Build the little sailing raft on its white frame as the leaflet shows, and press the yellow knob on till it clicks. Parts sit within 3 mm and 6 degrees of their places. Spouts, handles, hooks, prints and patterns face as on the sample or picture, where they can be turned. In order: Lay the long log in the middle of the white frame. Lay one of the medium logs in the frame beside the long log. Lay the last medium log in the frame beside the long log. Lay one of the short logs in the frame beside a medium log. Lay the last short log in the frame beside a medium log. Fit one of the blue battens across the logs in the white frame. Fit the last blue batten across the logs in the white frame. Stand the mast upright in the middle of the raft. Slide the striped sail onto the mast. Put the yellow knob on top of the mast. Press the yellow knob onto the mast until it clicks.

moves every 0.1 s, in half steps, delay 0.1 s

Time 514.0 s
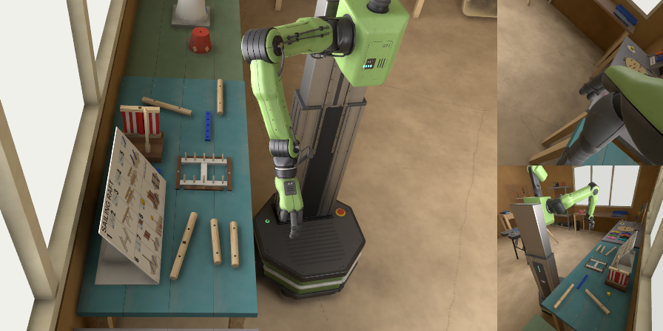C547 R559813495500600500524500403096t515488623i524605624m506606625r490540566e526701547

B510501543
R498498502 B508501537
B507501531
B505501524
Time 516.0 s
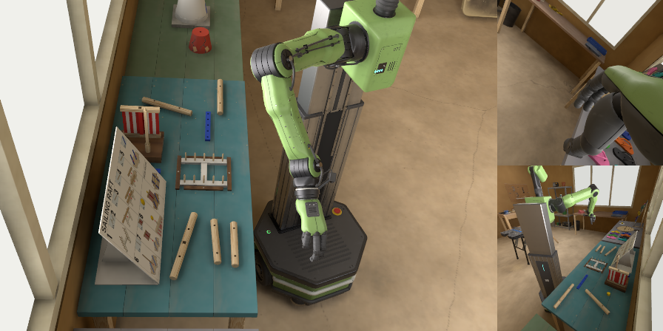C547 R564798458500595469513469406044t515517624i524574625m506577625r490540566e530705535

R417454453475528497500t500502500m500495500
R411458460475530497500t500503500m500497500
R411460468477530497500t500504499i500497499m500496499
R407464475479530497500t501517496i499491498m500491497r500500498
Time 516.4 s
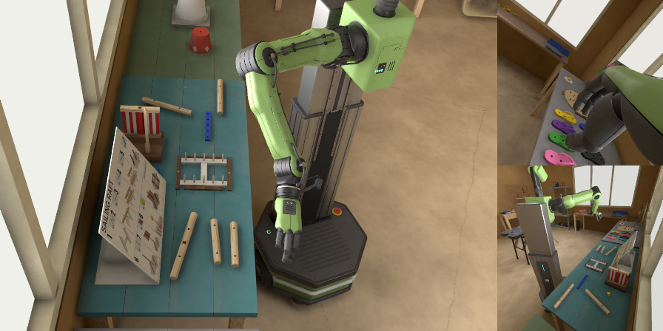C547 R544789448494588454492453412035t515522624i524571625m506572625r490540566e521711542

R404468479480532499500t500504500i500498500m500497500r500500499
R401472488482532499500t500496501i500503501m500502501r500500501
R402478494483532496500t499491502
R401484502483534496500r500500501
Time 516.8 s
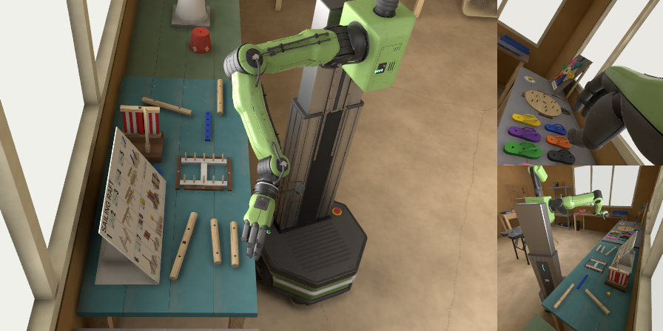C547 R525783445485582445473443422029t515526624i523569625m506570625r490540566e515716547

R400488510485536496500
R401496516487536496500
R404504522489536495500
R409512527491536495500
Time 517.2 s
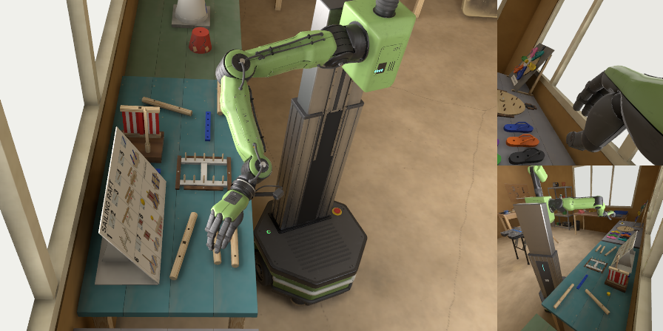C547 R503781447473577442453437438034t515522624i523571625m506571625r490540566e509727554

R412520533491536495500
R415528540493536495500
R422536546495536495500
R428548551499538490500
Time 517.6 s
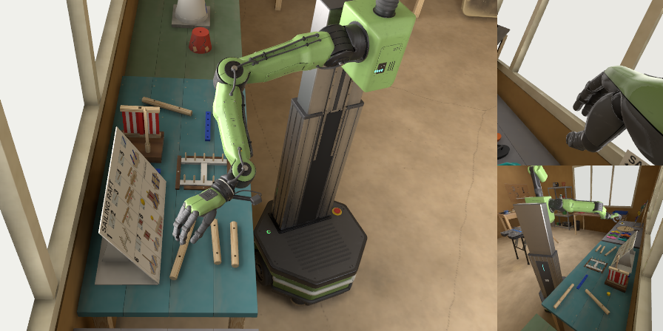C547 R483787455461575447436437457034t515522624i523571625m506571625r490540566e507737558

R435554554501538490500
R446562558501536490500
R454566559503534492500
R464572562506534489500
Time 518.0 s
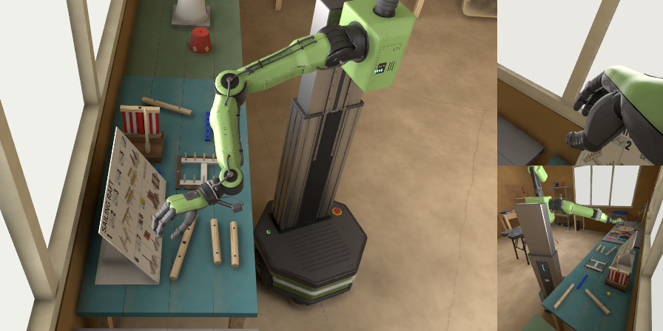C547 R469800467454579459422442477034t515522624i523571625m506571625r490540566e507751563

R475578562506534487500
R486582561508532487500
R496584559510530486500
R509584559512528486500
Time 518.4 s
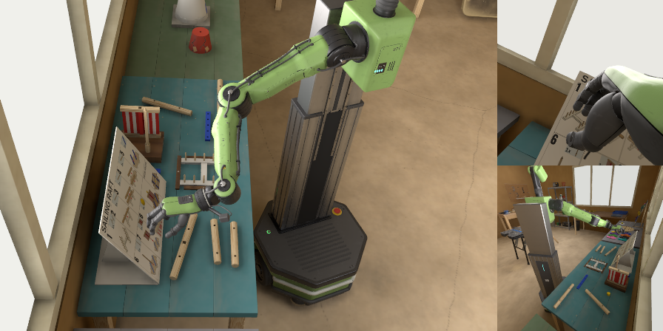C547 R464818481454585475413451495034t515522624i523571625m506571625r490540566e511764565

R518584558512528486500
R526584555512526484500
R534584552514524484500
R541576547514520486500
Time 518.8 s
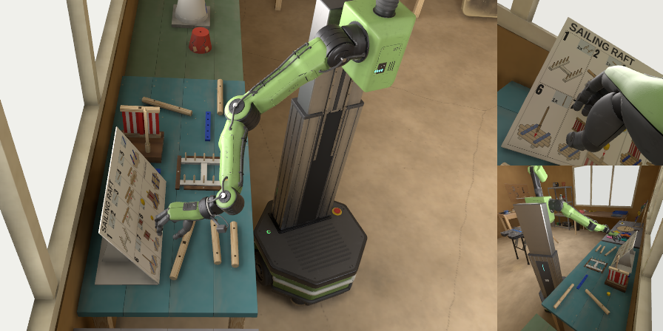C547 R469837494460591492408461509034t515522624i523571625m506571625r490540566e518776565

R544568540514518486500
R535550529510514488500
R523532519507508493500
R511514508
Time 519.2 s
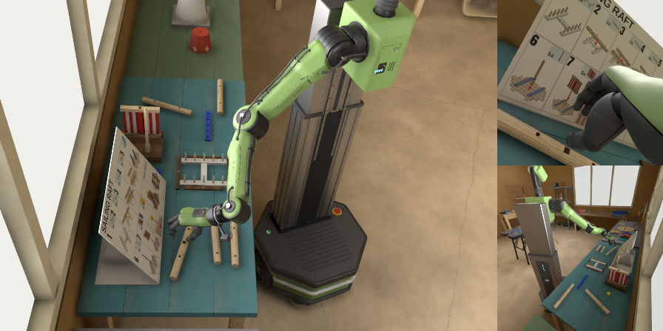C547 R477850503469595505407468517034t515522624i523571625m506571625r490540566e525784565

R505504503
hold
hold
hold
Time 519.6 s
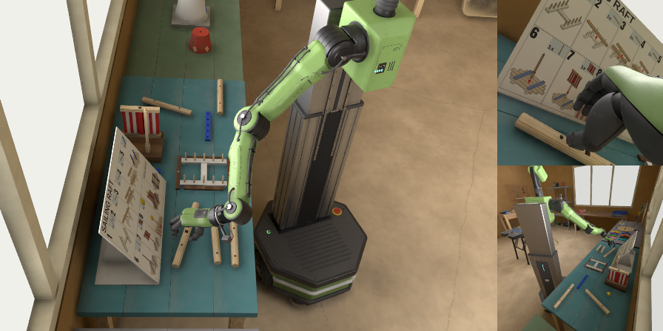C547 R478851503469595506407469517034t515522624i523571625m506571625r490540566e526785565

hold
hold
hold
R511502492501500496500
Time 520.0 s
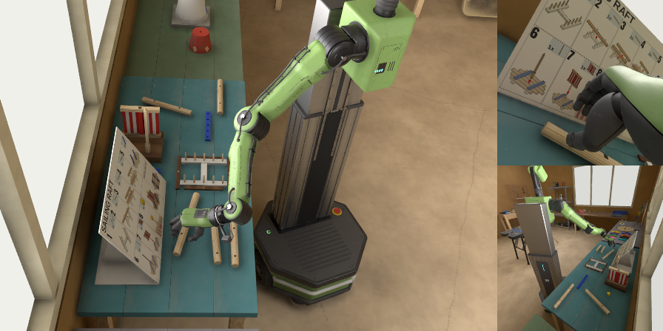C547 R478851503469595506407469517034t515522624i523571625m506571625r490540566e526785565

R524506482501498494500
R544508467500494488500
R562510453500492484500
R575510445499490482500
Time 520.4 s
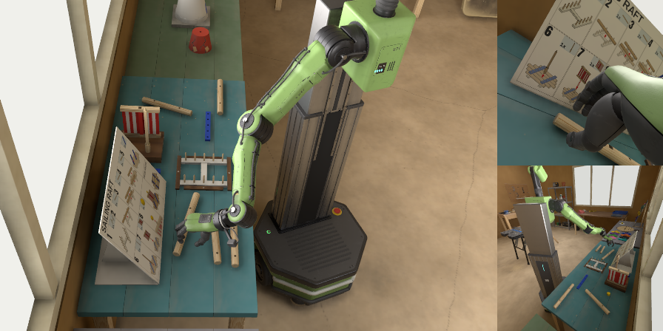C547 R485853498476597506404475514034t515522624i523571625m506571625r490540566e529786562

R578506440497488480500
R580502438497488480500
R580496438497486482500
R577492443497486482500
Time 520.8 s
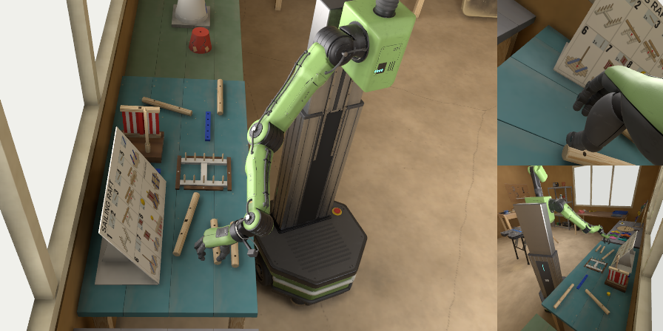C547 R503854485490599503401489506034t515522624i523571625m506571625r490540566e537789555

R569492448498488484500
R551492462498492488500
R533494475499494492500
R514498488
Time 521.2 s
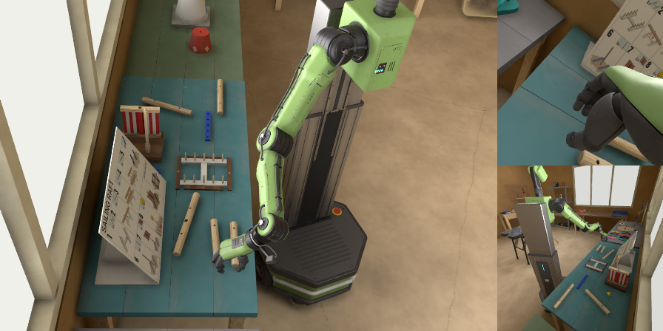C547 R517852475500600502400500498034t515522624i523571625m506571625r490540566e545789548

hold
R502500500
hold
hold
hold
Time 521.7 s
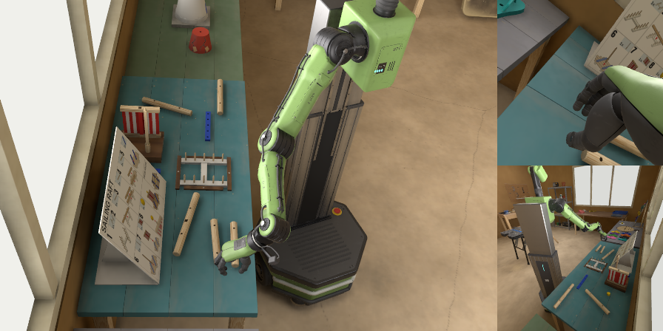C547 R517852474500600501400500497034t515522624i523571625m506571625r490540566e545789548

B496500496
B484500483
B468501466
R493496509 B455502453
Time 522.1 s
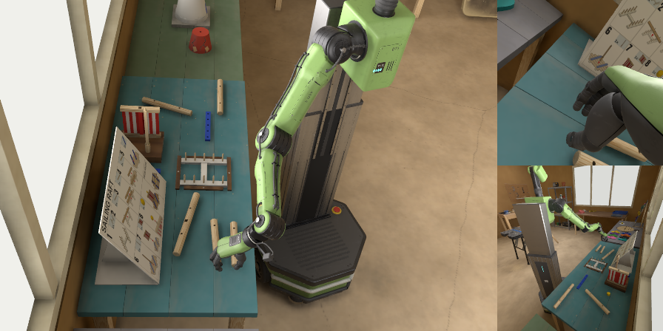C547 R511852481500600502400500501034t515522624i523571625m506571625r490540566e542789552

R492496513 B450502449
R497498507 B452502452
B462501461
R507500491 B477501475
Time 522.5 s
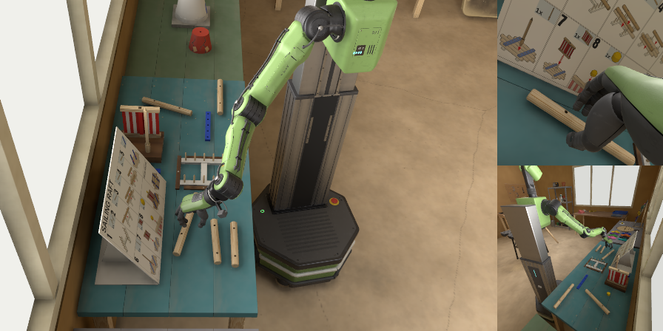C547 R481852520500600501401500516034t515522624i523571625m506571625r490540566e525789583

hold
R505502493
hold
hold
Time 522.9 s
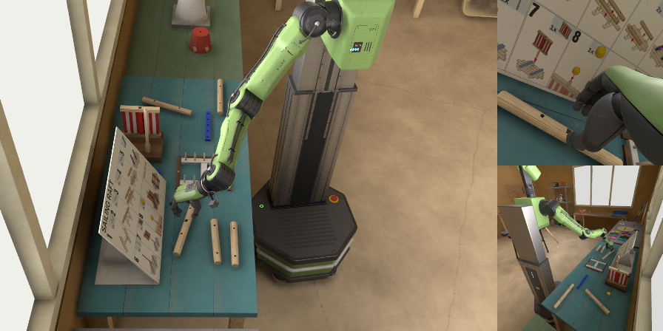C547 R479852525500600501402500518034t515522624i523571625m506571625r490540566e521789592

hold
hold
hold
hold
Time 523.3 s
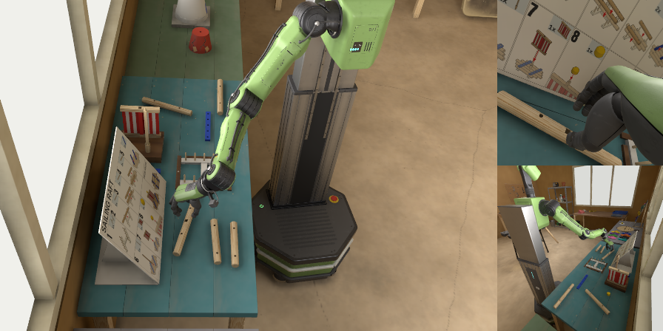C547 R478852526500600501402500519034t515522624i523571625m506571625r490540566e521789592

hold
hold
R500504502
R501514504
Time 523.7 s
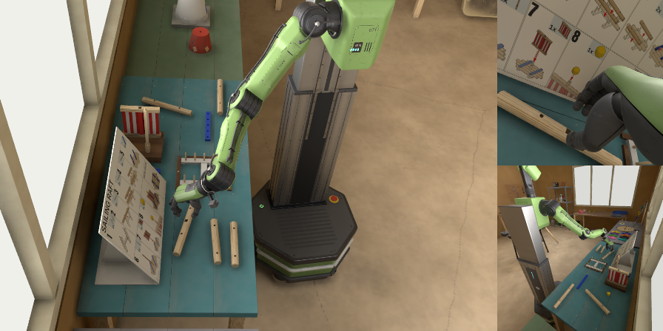C547 R478852526500600501402500519034t515522624i523571625m506571625r490540566e521789592

R501524504498500498500
R501530506
R501532508498498498500
R501532506500498498500
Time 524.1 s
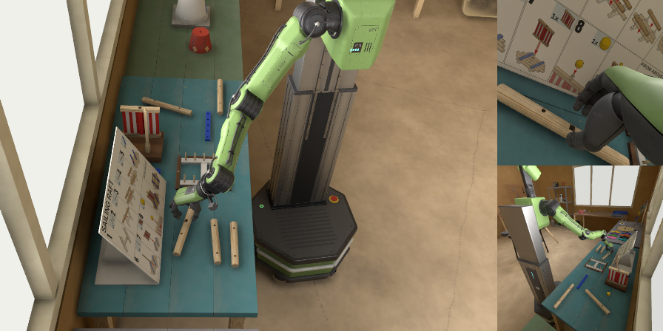C547 R478857527502600500402502519034t515522624i523571625m506571625r490540566e522790593

R501528504499500496500
R500524502
R501520504498500498500
R500514502
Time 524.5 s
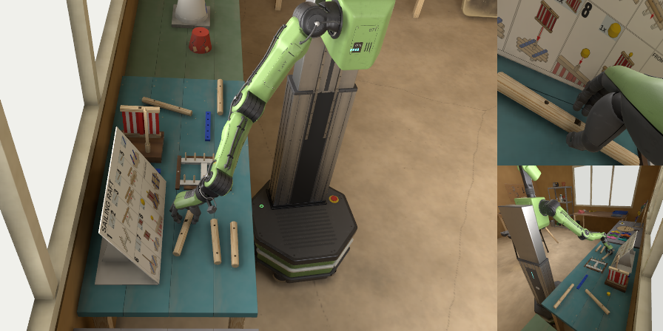C547 R478864528504600499402504518034t515522624i523571625m506571625r490540566e523791592

R500510502500500498500
R500506500
hold
hold
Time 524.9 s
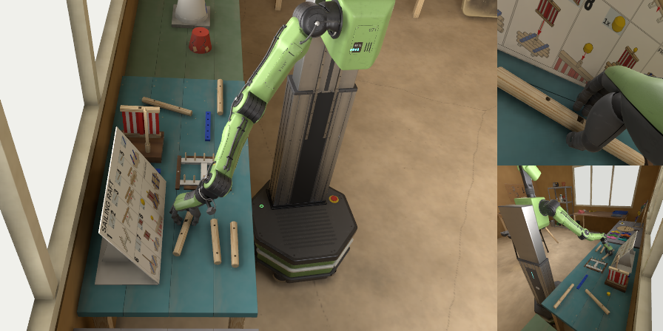C547 R478866529505600499402505518034t515522624i523571625m506571625r490540566e524791591

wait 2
Rt500506500i500495500m500495500
hold
Rt500506500i500495500m500495500
Rt500505500i500495500m500495500
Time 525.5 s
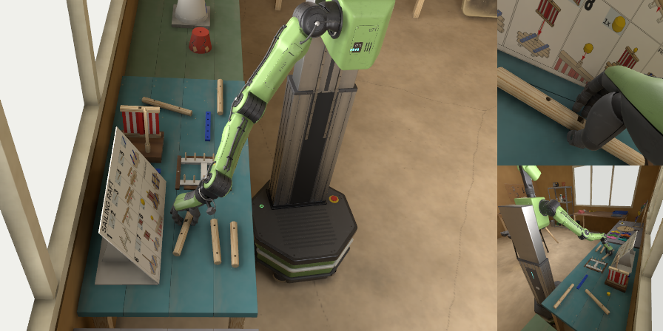C547 R478865528505600499402505518025t515527624i523566625m506567625r490540566e524791591

Rt500504500i500495500m500495500
Rt500502500i500499500m500499500
Rt501507498i500498499m500498499r500500498
Rt501512496i499496498m500496498r500500497
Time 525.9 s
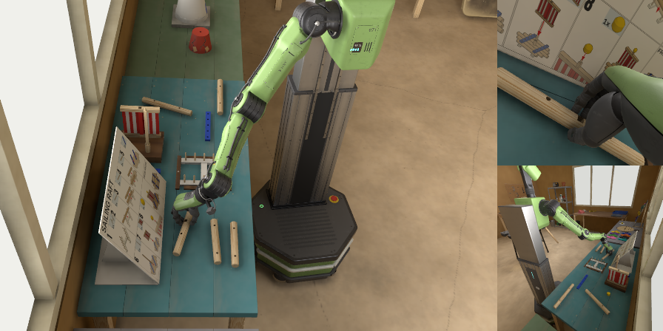C547 R478865528505600499402505518021t515528625i524564626m506564626r490540566e524791591

Rt501513496i499494498r500500497
Rt501513496i499492498m500493497r500500497
Rr500500497
Rr500500497
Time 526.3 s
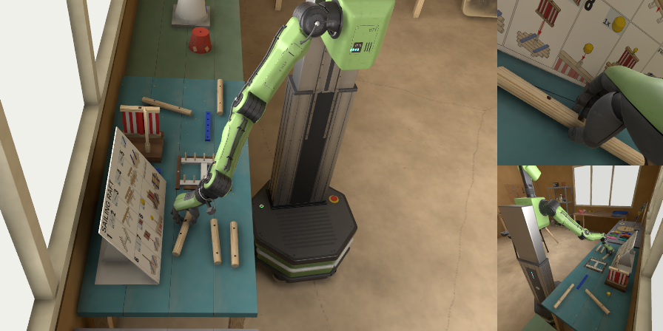C547 R478865528505600499402505518019t515530624i523564625m506564625r490540563e524791591

Ri499493498r500500497
R500498500
R500492500r500501497
R500480498500500502500
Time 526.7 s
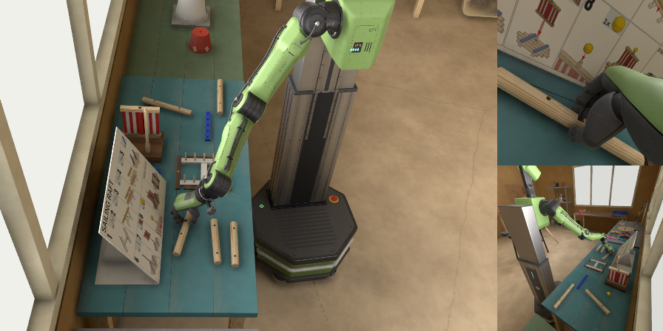C547 R478865528505600499402505518019t515530624i524564625m507564625r490541559e524791591

R501466496501500504500
R498452500503500508500r500501499
R494440511505500509500
R488436530506498515500
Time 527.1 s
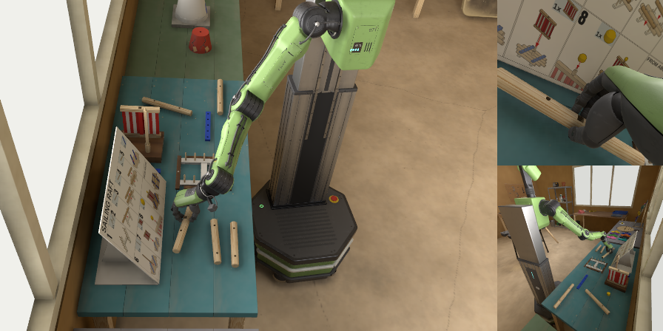C547 R478859528501600500402501518019t515530624i524564625m507564625r490542557e522790593

R482442557509496521500
R485446579512494525500
R495446590514492524500
R507446592516490524500
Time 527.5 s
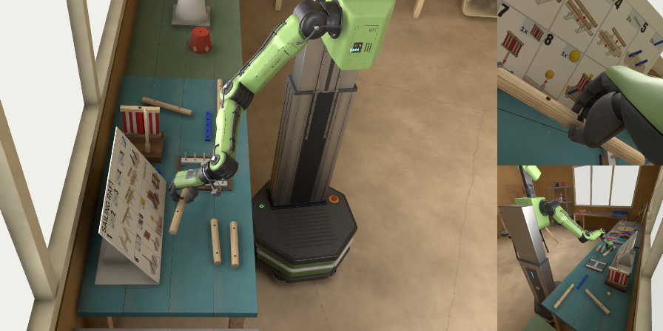C547 R474846540486599506402486515019t515530624i524564625m507564625r490542556e512789607

R519448592518488524500
R527456591515486520500
R533468590508484517500
R535490592500486512500
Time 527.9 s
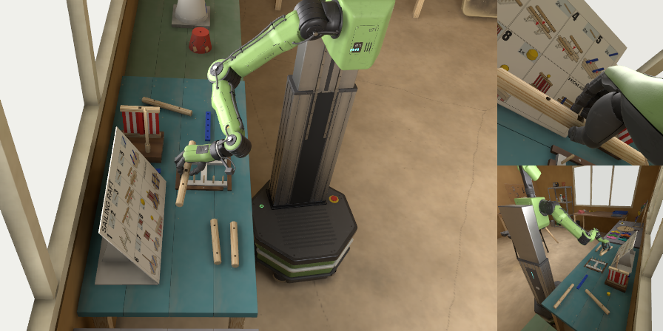C547 R477834560468594514405467503019t515530624i524564625m507564625r490542556e501782624

R534512596491488505500
R536524596486490498500
R538526594484492490500
R535522578488496488500
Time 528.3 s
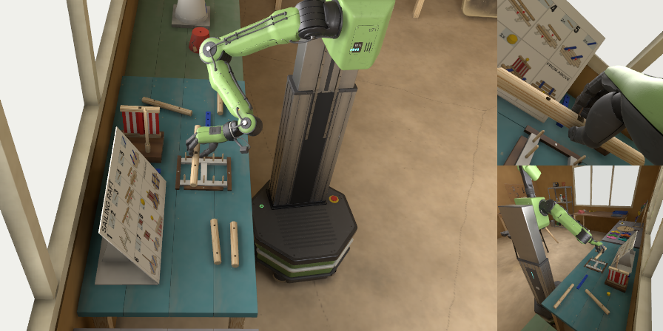C547 R484835580463593506407463496019t515530624i524564625m507564625r490542556e493771638

R526516555492500489500
R516510530
R508504511
hold
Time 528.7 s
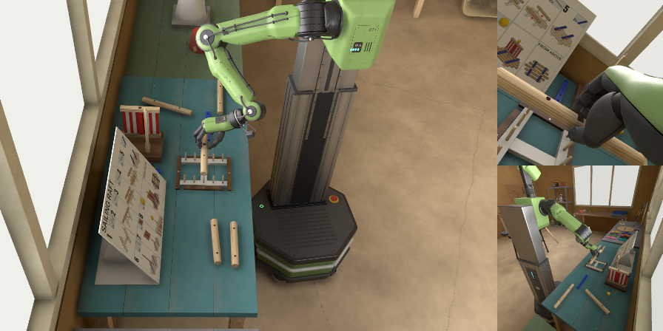C547 R490838593469595499405469496019t515530624i524564625m507564625r490542556e490763645

hold
hold
R500500502500500500500
R500502500
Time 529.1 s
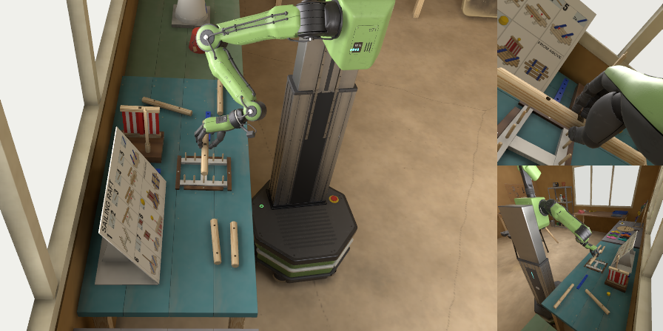C547 R490838593469595499405469496019t515530624i524564625m507564625r490542556e491763645

R502510500e500510500
R502526500e500526500
R502538500e500538500
R500540500e500540500
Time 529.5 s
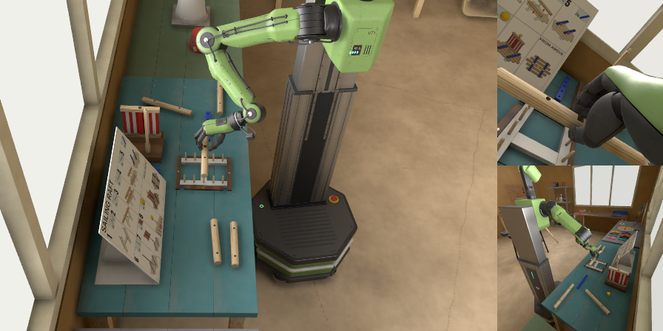C547 R490843593469595499405469496019t515530624i524564625m507564625r490542556e491768645

R502530500e500530500
R502514500
hold
hold
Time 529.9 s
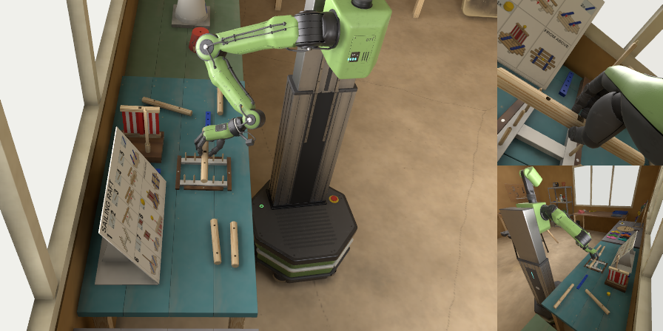C547 R490848593469595499405469496019t515530624i524564625m507564625r490542556e491773645

hold
hold
R500502498
R501502496
R501504490500500498500
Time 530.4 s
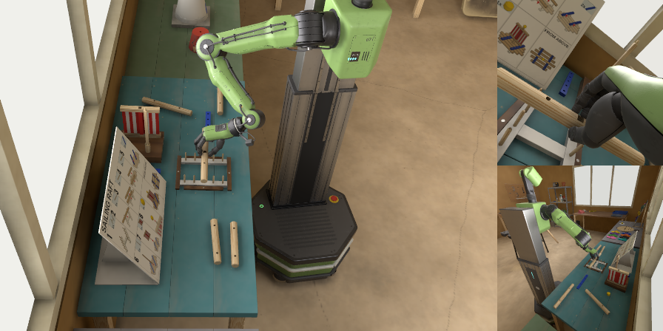C547 R490848593470595499405470496019t515530624i524564625m507564625r490542556e491773645

R500506486
R500506484498498498500
R500506486498498498500
R500504488
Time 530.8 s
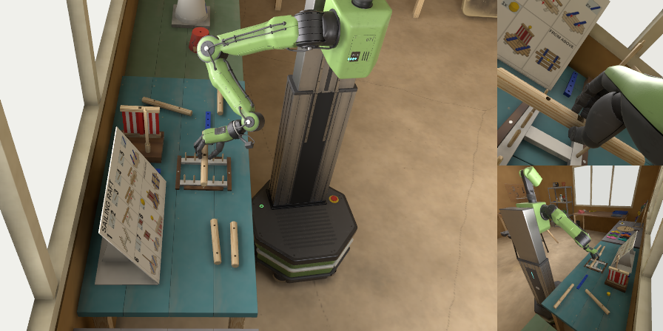C547 R490849590471596498404471496019t515530624i524564625m507564625r490542556e492774645

R501502492
R500502498500500500500
hold
hold
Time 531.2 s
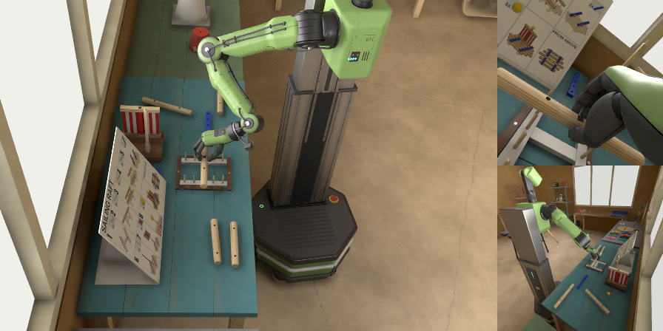C547 R490850588472596498404472496019t515530624i524564625m507564625r490542556e492776645

hold
R502498498
hold
R502498500
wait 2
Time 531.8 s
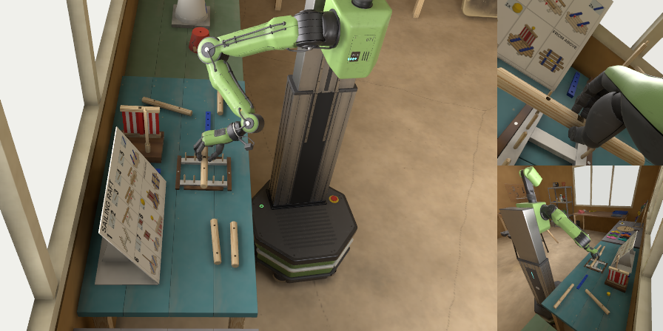C547 R490849588472596498404472496019t515530624i524564625m507564625r490542556e492776644

hold
R502510500e500510500
R502526500e500528500
R500540500e500542500
R500548500e502546502
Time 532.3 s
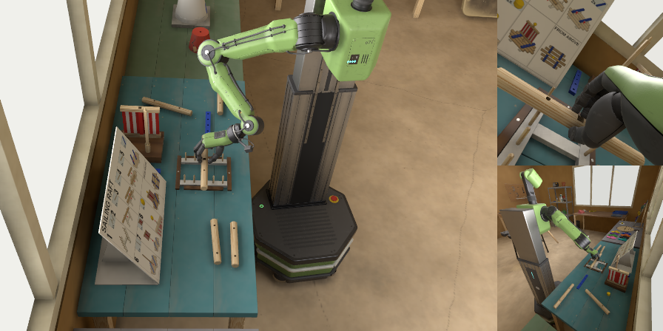C547 R490853588472596498404472496019t515530624i524564625m507564625r490542556e492779644

R502546500e502546502
R502536500t502512497r500501499e500538498
R502518500e500522498
hold
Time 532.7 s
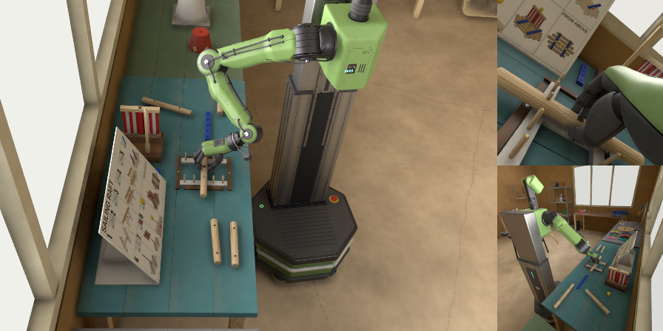C547 R490862588472596498404471496019t515530624i524564625m507564625r490543556e492788644

hold
hold
hold
Rt501508498i500496499m499496499
Rt500502500i500499500m500499500
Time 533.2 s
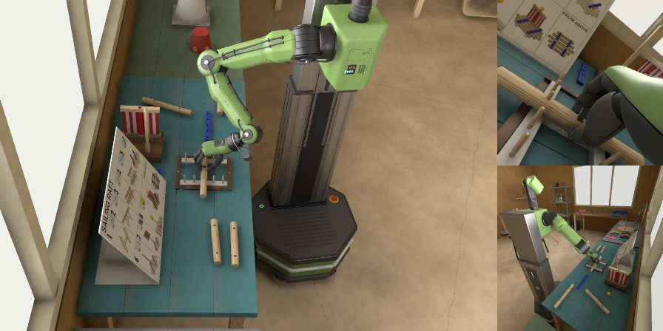C547 R490862588471596498404471496019t516530624i524564625m507564625r490543555e492789644

Rt500499500i500501500m500501500
Rt500498500i500503500m500502500
Rt500497500i500504500m500504500
Rt500495500i500505500m500505500r500499501
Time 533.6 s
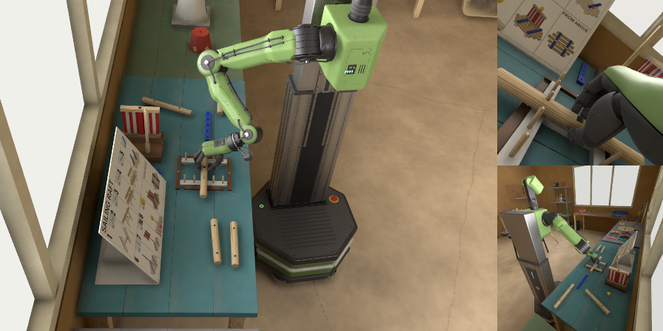C547 R490862588471596498404471496022t515528625i524565625m506565625r490543555e492789644

Rt500495500i500505500m500505500r500498505
Ri500503500r500498508
Rr500498506
Rr500499505
